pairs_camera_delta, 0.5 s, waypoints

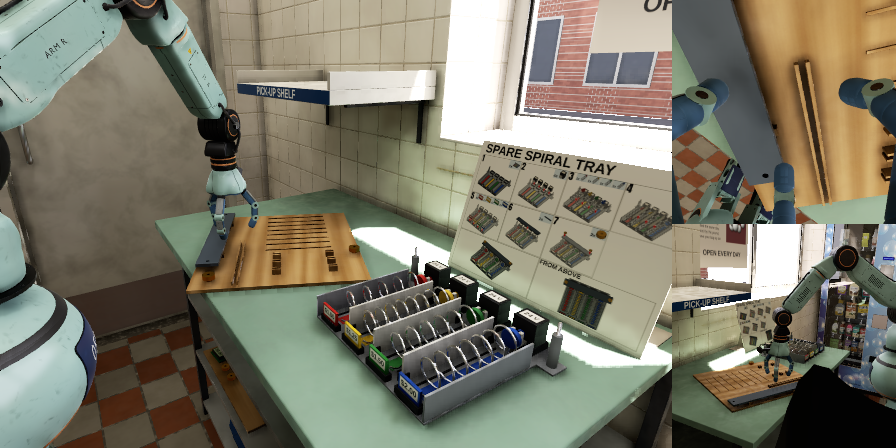R -266 4 1063, 1 93 38, 81 21 -55, 88, tips 0 -52 147, 45 26 147, -45 26 146. Base. Camera 451, 0 -94 -35

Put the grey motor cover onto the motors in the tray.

position x=-60 y=-4 z=+58 rotation rx=-0.7 ry=+14.9 rz=+6.4 grip=+1 thumb thumb_x=+0 thumb_y=+0 thumb_z=+0 index index_x=+0 index_y=+0 index_z=+0 middle middle_x=+0 middle_y=+0 middle_z=+0 | base forward=+1 left=+0 turn_left=+0.0
